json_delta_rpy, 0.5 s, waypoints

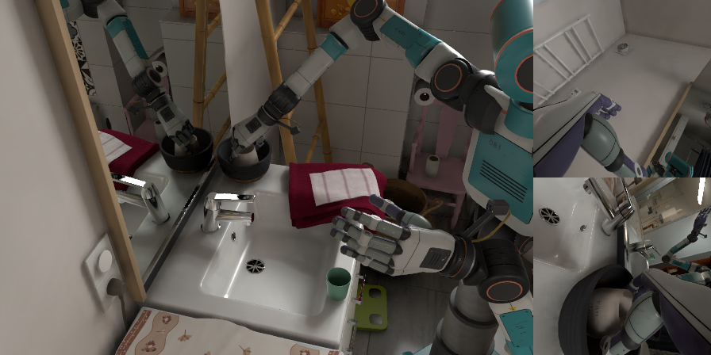R 371 -641 76, 6 -42 -90, 99 14 0, 53, tips 15 -1 122, 16 96 121, 6 36 86, -9 31 78, -18 32 69. L 522 83 489, 35 -92 14, -82 -38 -43, 93, tips 15 10 122, 21 -103 119, 4 -105 123, -13 -106 119, -28 -101 98. Camera 887 495 989, -36 -69 -63, -87 49 -4

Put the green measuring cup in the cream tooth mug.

{"right": {"position": {"x": -1.9, "y": 23.1, "z": 55.8}, "rotation": {"roll": 0.3, "pitch": 0.2, "yaw": 0.6}, "grip": 0.50, "thumb": {"thumb_x": 0.1, "thumb_y": 5.0, "thumb_z": 0.2}, "index": {"index_x": 0.1, "index_y": -4.6, "index_z": 0.6}, "middle": {"middle_x": 0.0, "middle_y": 0.1, "middle_z": 1.1}, "ring": {"ring_x": -0.1, "ring_y": -0.1, "ring_z": -0.4}, "little": {"little_x": 0.1, "little_y": 0.2, "little_z": 1.4}}, "left": {"position": {"x": -0.1, "y": 0.2, "z": 0.0}}}
